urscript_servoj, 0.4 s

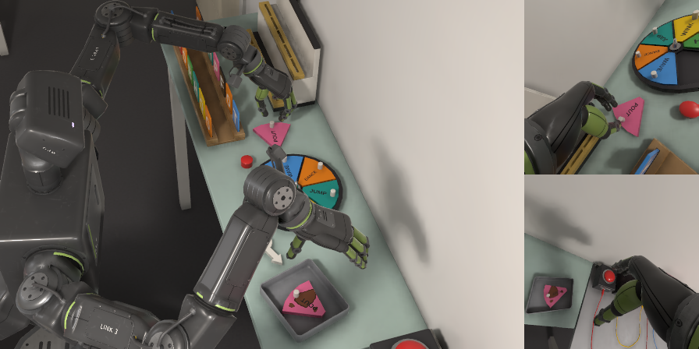R joints 114 37 -67 80 -103 103 -141, 533 -215 322, 0 0 -100, 100 0 0, 96, tips 15 -12 123, 21 106 124, 4 106 125, -13 107 122, -28 104 102. L joints 116 77 -112 101 90 -56 12, 500 390 61, -1 -1 -100, -98 22 1, 26, tips 15 -26 124, 24 -67 125, 6 -68 125, -10 -40 66, -21 -39 60. Torso joints 255. Camera 340 -1017 1478, 6 65 -76, 100 -7 2
servoj([1.9935, 0.6520, -1.1694, 1.3936, -1.7968, 1.7958, -2.4619]) # right
rq_move(0) # right
set_thumb([0.015, -0.012, 0.123]) # right
set_index([0.021, 0.106, 0.124]) # right
set_middle([0.004, 0.106, 0.125]) # right
set_ring([-0.013, 0.107, 0.122]) # right
set_little([-0.028, 0.104, 0.102]) # right
servoj([2.0206, 1.3385, -1.9552, 1.7559, 1.5637, -0.9788, 0.2178]) # left
rq_move(186) # left
set_thumb([0.015, -0.026, 0.124]) # left
set_index([0.024, -0.067, 0.125]) # left
set_middle([0.006, -0.068, 0.125]) # left
set_ring([-0.010, -0.040, 0.066]) # left
set_little([-0.021, -0.039, 0.060]) # left
set_torso([0.255])

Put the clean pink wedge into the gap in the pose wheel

servoj([2.0108, 1.3412, -1.9596, 1.7565, 1.5456, -0.9696, 0.2284]) # left
